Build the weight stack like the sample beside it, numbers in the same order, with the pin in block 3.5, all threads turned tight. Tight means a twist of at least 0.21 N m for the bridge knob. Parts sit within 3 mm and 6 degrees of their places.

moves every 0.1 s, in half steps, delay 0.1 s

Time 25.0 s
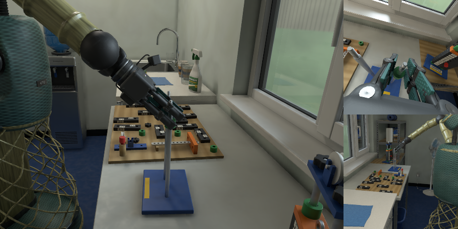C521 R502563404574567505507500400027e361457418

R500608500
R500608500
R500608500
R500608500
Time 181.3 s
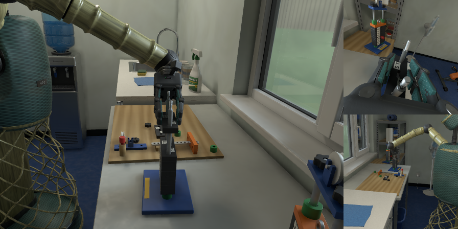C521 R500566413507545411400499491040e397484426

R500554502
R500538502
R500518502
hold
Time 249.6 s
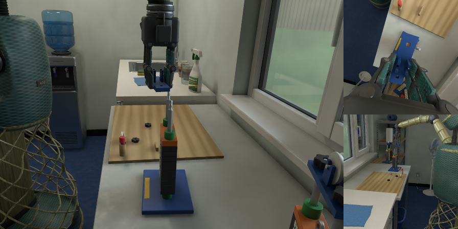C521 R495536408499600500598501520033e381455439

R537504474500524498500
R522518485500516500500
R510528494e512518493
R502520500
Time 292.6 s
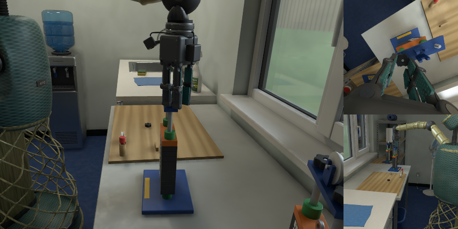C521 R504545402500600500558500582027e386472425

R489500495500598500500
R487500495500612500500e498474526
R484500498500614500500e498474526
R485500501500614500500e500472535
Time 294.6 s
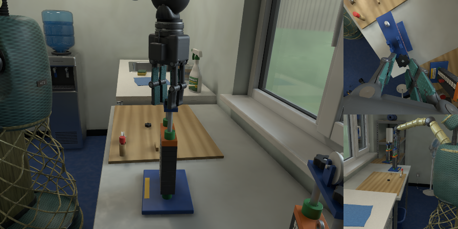C521 R499546401500600500591500459034e386463435

R515500499500398500500e500528463
R515498506500398500500e499528467
R512500509498400500500e501526469
R513498507498402500500e500524473
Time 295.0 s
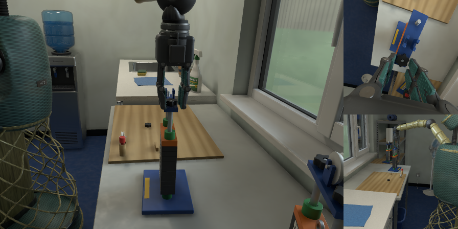C521 R502546401500600500594500533034e386469428

R509498506500436500500
R503500503500476500478
hold
hold
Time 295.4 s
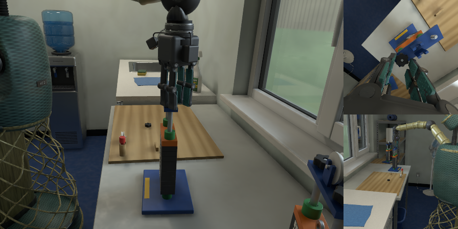C521 R503546401500600500575500567029e386471426

hold
R499498504500506500500
R496498501500540500500
R490498498502578500500
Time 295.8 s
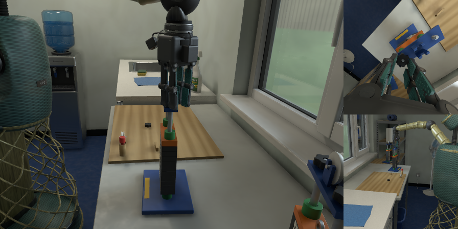C521 R503546401500600500578500563027e386470427

R488498499502598500500
R485498501500604500500e498472528
R485498503500604500500e497472530
R487498505500604500500e500472537
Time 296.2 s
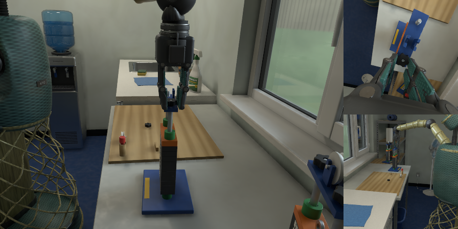C521 R500546400500600500600500496027e386464433

R488498507500604500500e505474542
R488496507500598500500e506474545
R492496506500564500500e505484532
R497496503500526500500
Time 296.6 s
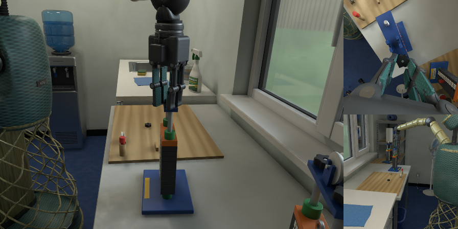C521 R498546401501600500573499432028e387460441

hold
R498498500500502500500
R498498500500502500512
hold
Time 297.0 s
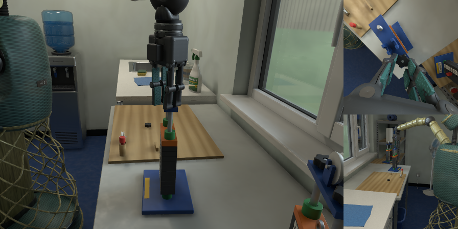C521 R498546401500600500569500428028e387460441

hold
hold
R500496502
R500478502
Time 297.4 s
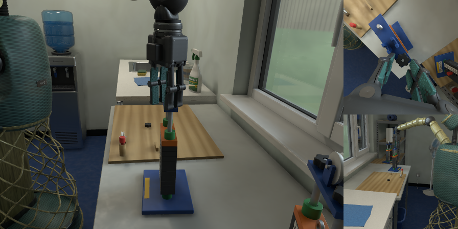C521 R498546401500600500569500427040e387459441

R500454502
R498438508500498500500
R496436518500494500507
R493456537498488501500
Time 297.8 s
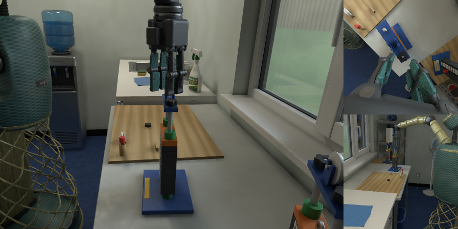C521 R497534403500600500570500429040e385456443

R490480559498482501500e479470522
R487498583496474501500e474464525
R481504598496468501500
R479508608498466501500
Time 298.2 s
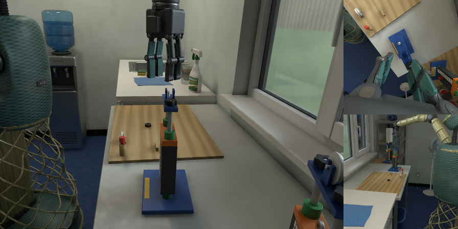C521 R494533419500600497582498443047e380449449

R481514610498466501500
R482522605498466501500e482474533
R482528605498466501500e487480530
R482532603498468501500e491484529
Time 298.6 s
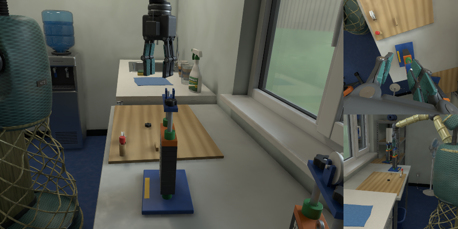C521 R490537442500600495594498466047e375442458

R482538603497468503500e497488530
R483544601497468503500e501490529
R483548599500470502500e506494528
R482550596500472502500e508498528
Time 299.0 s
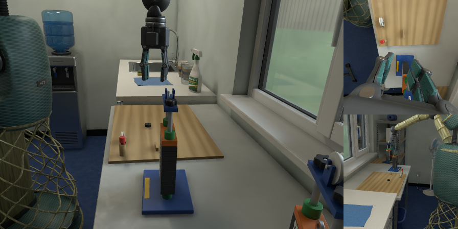C521 R486546464500600492599499489047e375440465

R482554594500472502500e514502528
R485556593500470502500e519504525
R485558591501470502500
R486562589501472502500
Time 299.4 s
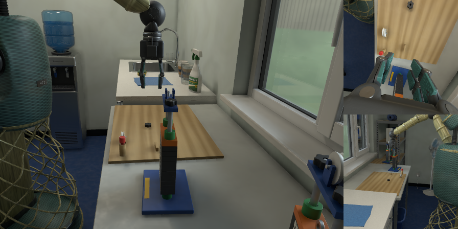C521 R482559484500600492599501511047e379440471

R484566589501472502500
R486568589504472501500e530518519
R486566587504472501500e532522513
R485568583504472501500
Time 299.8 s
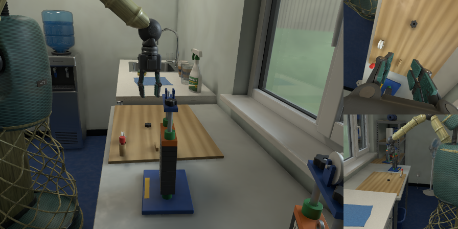C521 R479573503501600493595502532047e386444477

R485570585504474501500
R485572585506474501500
R485574583506472501500e545536519
R487572575506474501500e545538517
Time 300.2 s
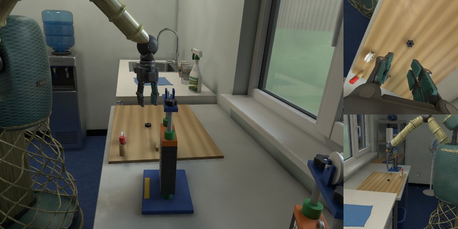C521 R475589521501600496586501550047e394450483

R488568569506476501500e543538520
R491552557504482501500e533530518
R492536541504488501500
R495518519
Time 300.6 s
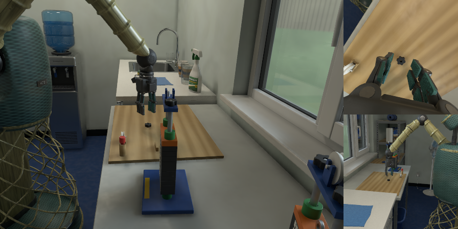C521 R473601533500600499579501562047e402457487

R499506506502498499500
R500500500
hold
hold
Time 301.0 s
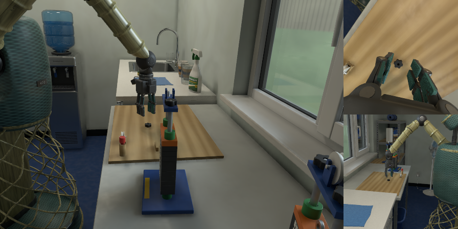C521 R473601534500600500578500563047e402458487

hold
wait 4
R500500498
hold
hold
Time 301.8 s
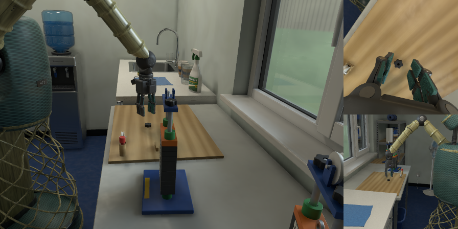C521 R473602534500600500578500563047e402458487

hold
R500520500
R500540498
R500548498
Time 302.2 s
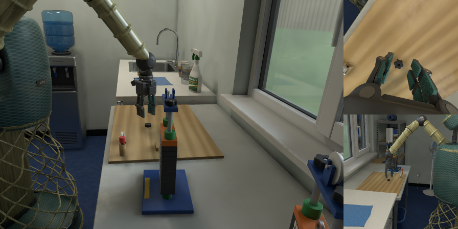C521 R473606534500600500578500563047e404460488

R500544498
R500540500
R500532500500502500500
R500520500
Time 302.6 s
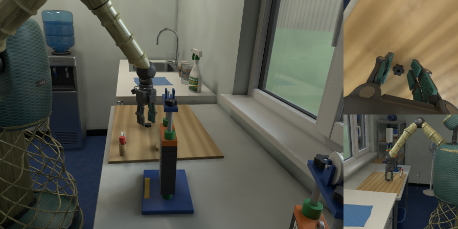C521 R473614533500600500578500562047e408464490

hold
hold
R498498500500500500470
R500500500
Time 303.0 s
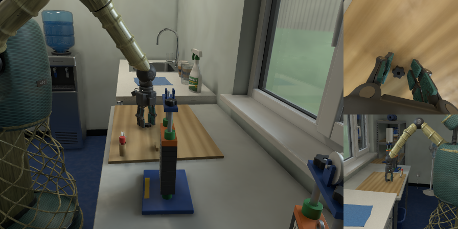C521 R473615533500600500579500562046e409465491

hold
hold
hold
hold
R500476500e490488490
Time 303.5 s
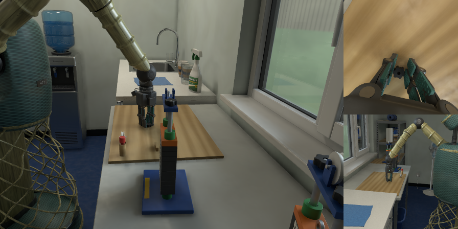C521 R473615533500600500579500562028e409465491

R500448500e477474482
R504420493e466462472
R508406483e460462460
R519406463503498503500e463472440
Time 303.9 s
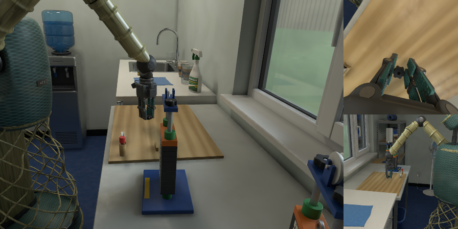C521 R474600532500600500579500562028e402457485

R529416445505498505500e472486426
R537424430507498506500
R536430422505496503500
R533434419505494503500
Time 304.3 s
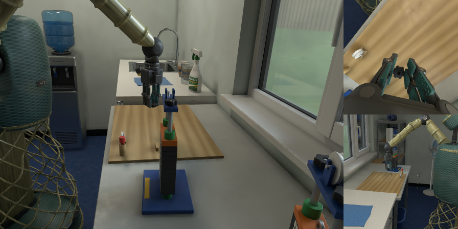C521 R481583518497600505577499564028e396455468

R530434417503492503500
R526436414503492503500e479506431
R523438409501490502500e478510433
R520440406501488502500e478510437
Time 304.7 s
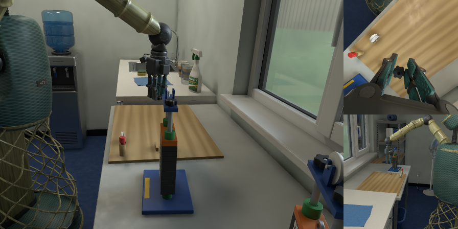C521 R487569499495600507573499569028e391457453

R517444408501486502500
R516446405500486500500
R516448403498488500500
R516448403498490500500e481510459
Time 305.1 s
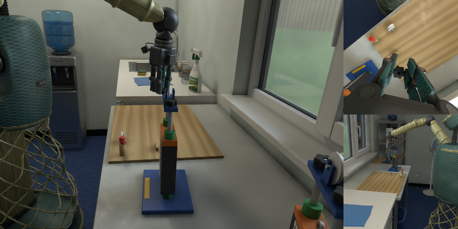C521 R491557478493599508566498575028e386458442

R516450403498490500500e483512459
R517454401497492497500e483510465
R517454401495494497500e486508472
R519452402495494497500e489508475
